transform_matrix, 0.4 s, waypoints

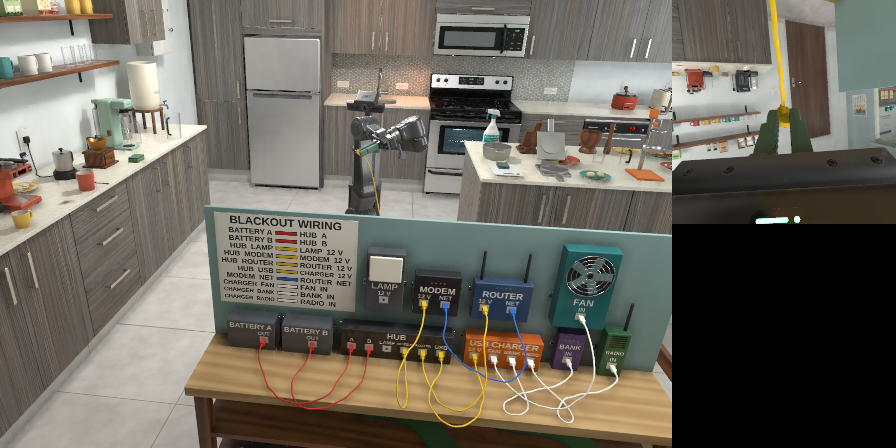R 448 26 481, 43 -82 -37, 89 46 0, 12. Base. Camera 2277 179 983, -91 -12 -40, -14 99 2
matrix: -0.172 0.886 0.431 0.448 0.328 0.464 -0.823 0.026 -0.929 0.000 -0.370 0.481; gripper: 0.012
base: 0.000 0.000 0.000

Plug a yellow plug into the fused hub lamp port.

matrix: -0.123 0.845 0.521 0.426 0.187 0.535 -0.824 -0.027 -0.975 -0.004 -0.224 0.567; gripper: 0.000
